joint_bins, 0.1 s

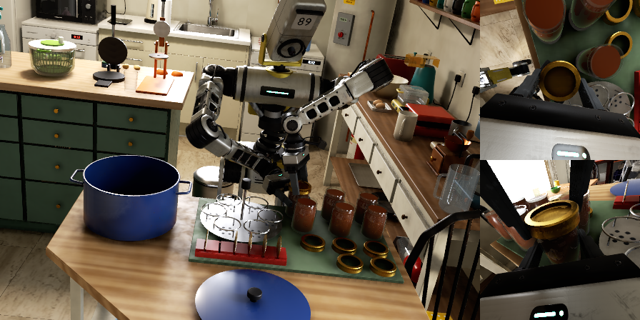R joints 75 5 -132 117 -26 -86 -63, 358 92 59, 79 57 -21, 59 -81 0, 67. L joints 121 12 -127 117 -80 68 158, 358 93 110, 13 27 -95, 90 -43 0, 72. Torso joints 448. Base. Camera 1859 -167 817, -92 4 -39, -1 99 12

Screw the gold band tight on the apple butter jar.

128 128 128 128 128 128 128 141 129 134 127 138 113 122 101 146 128 128 128 128
